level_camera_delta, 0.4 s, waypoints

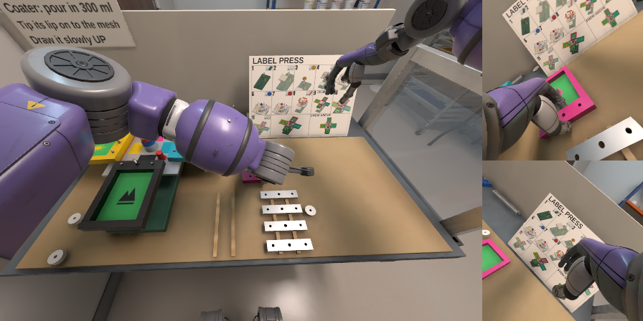R 281 234 453, 0 100 0, -30 0 96, 39, tips 15 20 124, 24 73 125, 6 74 125, -10 40 66. L 69 432 301, 0 100 0, 5 0 -100, 24, tips 15 -27 124, 23 -66 125, 6 -67 125, -10 -41 58. Base. Head -3 50. Camera 463, 0 76 65, 100 0 0

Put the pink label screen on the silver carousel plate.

R500500500500500500501t500499500i500500500m500500500r500500500 L499431501500500500485t503471489i498516495m499515494r500499499
